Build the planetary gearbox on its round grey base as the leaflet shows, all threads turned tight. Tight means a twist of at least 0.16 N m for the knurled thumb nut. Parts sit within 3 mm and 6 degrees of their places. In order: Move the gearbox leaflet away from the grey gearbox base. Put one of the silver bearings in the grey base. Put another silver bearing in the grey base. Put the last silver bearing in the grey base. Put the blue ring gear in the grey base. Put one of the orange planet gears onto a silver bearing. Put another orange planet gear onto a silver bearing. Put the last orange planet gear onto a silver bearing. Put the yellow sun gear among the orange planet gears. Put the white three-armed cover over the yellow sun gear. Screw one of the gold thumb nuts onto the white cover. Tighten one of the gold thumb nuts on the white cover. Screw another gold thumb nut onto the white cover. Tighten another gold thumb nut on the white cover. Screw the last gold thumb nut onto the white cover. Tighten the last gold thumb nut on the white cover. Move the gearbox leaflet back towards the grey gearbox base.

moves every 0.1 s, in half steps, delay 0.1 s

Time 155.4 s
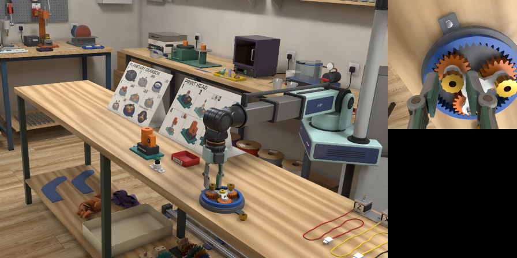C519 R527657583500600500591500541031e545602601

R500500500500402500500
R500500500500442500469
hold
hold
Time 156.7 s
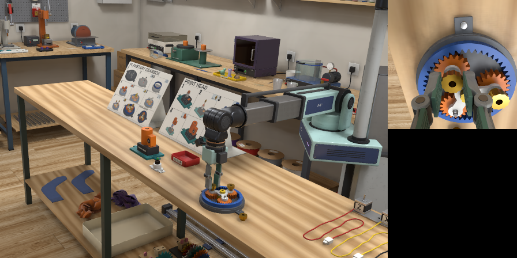C519 R527657583500600500586500552024e545602601

R500500500500642500500
R500500500500640500500
R500500500500640500500
R499500498500640500500
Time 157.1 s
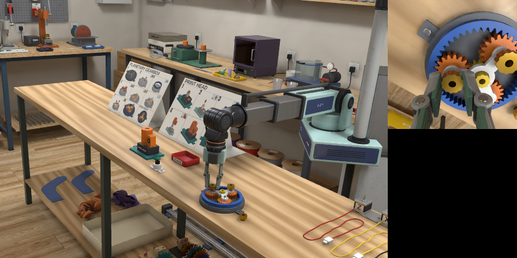C519 R527657583500600500595500469024e545602601

R500500500500640500500
R500500500500640500500
R500500500500640500500
R500500500500642500500
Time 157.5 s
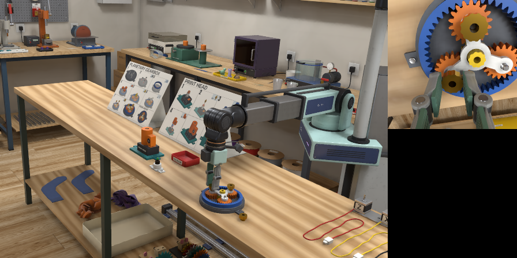C519 R527658583500600500529500404024e545602600

R500500500500642500500
R500500500500640500500
R500500500500640500500
R500500500500640500500
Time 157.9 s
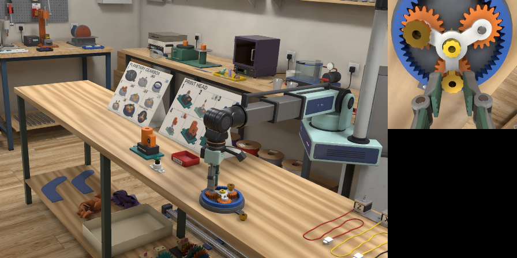C519 R527658583500600500456500410024e545602600

R500500500500640500500
R500500500500640500500
R500500500500640500500
R500500500500640500500
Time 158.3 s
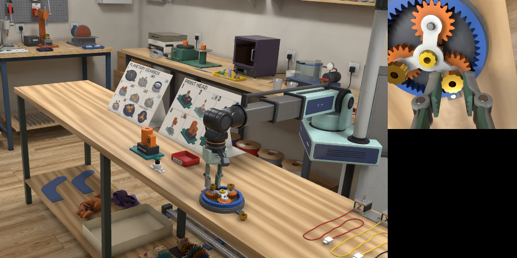C519 R527658583500600500403500474024e545602600

R500500500500632500500
R500500500500594500500
hold
hold
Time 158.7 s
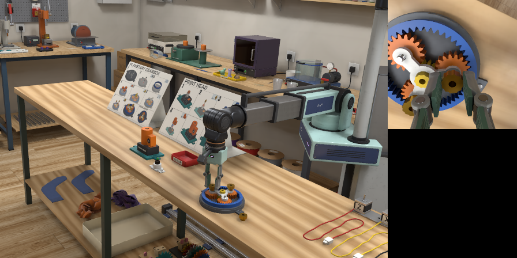C519 R527658583500600500413500549024e544602600

hold
hold
R500500500500500500510
R500500500500500500507
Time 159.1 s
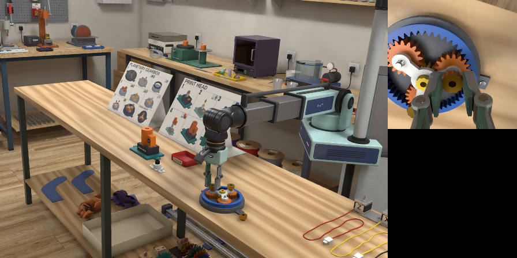C519 R527658583500600500416500555024e544602600

hold
hold
R500500500500492500500
R500500500500454500500
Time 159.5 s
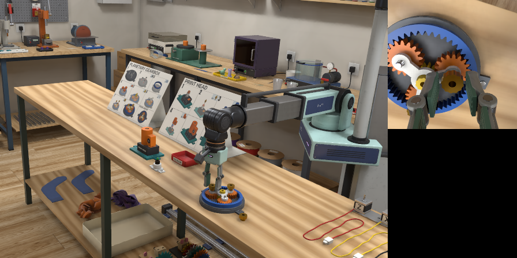C519 R527658583500600500416500555031e544602600

R500500500500408500500
R500500500500376500500
R500500500500366500500
R500500500500362500500
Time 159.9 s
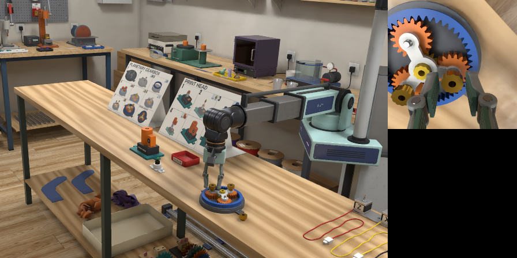C519 R527658583500600500400500503031e545602600

R500500500500362500500
R500500500500362500500
R500500500500362500500
R500500500500362500500
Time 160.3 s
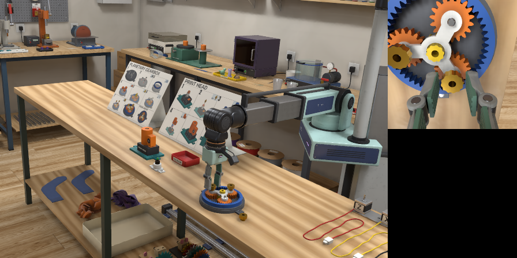C519 R527658583500600500431500428031e545602600

R500500500500360500500
R500500500500360500500
R500500500500362500500
R500500500502362499500
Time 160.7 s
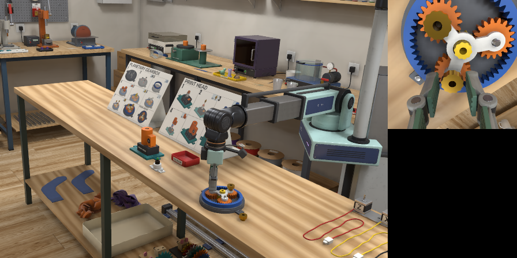C519 R527658583500600500509500400031e545602600

R500500500502362499500
R500500500500362500500
R500500500500362500500
R500500500500362500500
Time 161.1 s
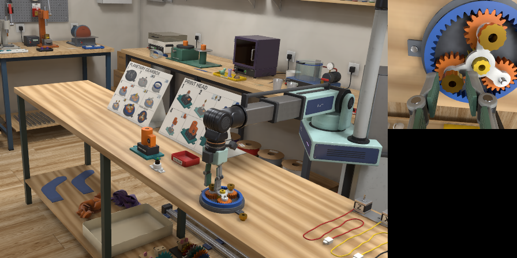C519 R527658583500600500580500440031e545602600

R500500500500360500500
R500500500500360500500
R500500500500362500500
R500500500500362500500
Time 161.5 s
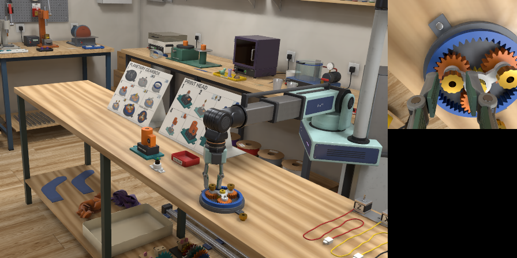C519 R527658583500600500598500521031e545602601

R500500500500368500500
R500500500500402500500
R500500500500442500469
hold
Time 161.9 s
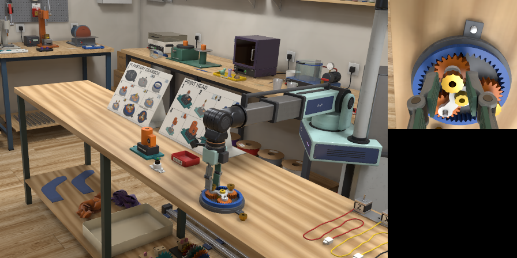C519 R527658583500600500560500580031e545602601

hold
hold
hold
hold
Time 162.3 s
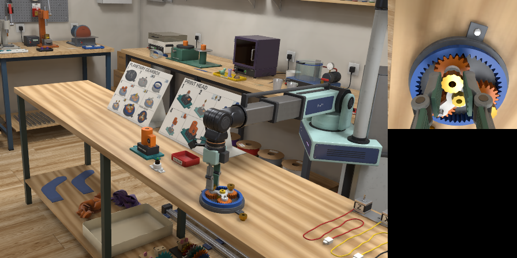C519 R527658583500600500555500583024e545602601

R500500500500508500500
R500500500500546500500
R500500500500588500500
R500500500500620500500
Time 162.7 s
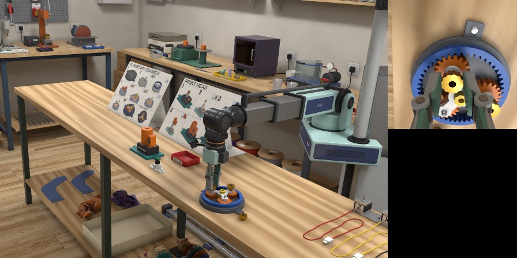C519 R527658583500600500567500574024e545602601

R500500500500630500500
R500500500500634500500
R500500500500634500500
R500500500500634500500
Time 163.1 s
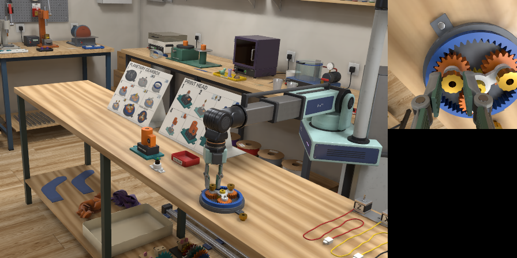C519 R527658583500600500600500505024e545602601

R500500500500634500500
R500500500500636500500
R500500500500636500500
R500500500500634500500
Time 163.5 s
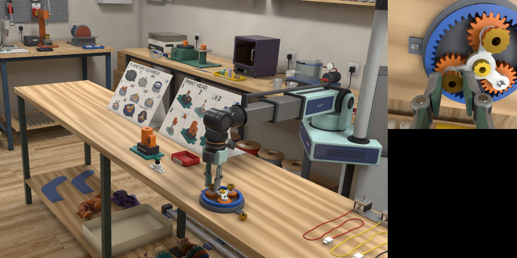C519 R527658583500600500571500430024e545602601

R500500500500634500500
R500500500500634500500
R500500500500636500500
R500500500500634500500
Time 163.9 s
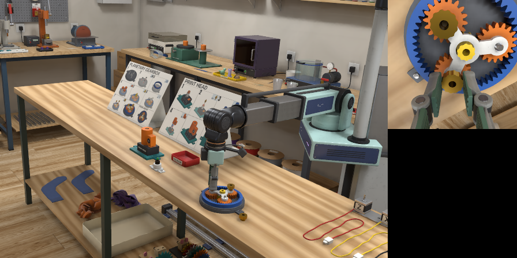C519 R527658583500600500497500400024e545602600

R500500500500634500500
R500500500500634500500
R500500500500632500500
R500500500500612500500
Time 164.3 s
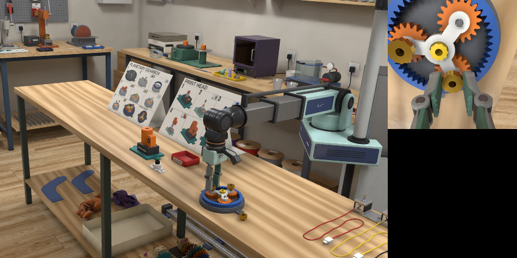C519 R527658583500600500425500434024e545602600

R500500500500592500500
R500500500500576500500
R500500500500570500500
R500500500500568500500
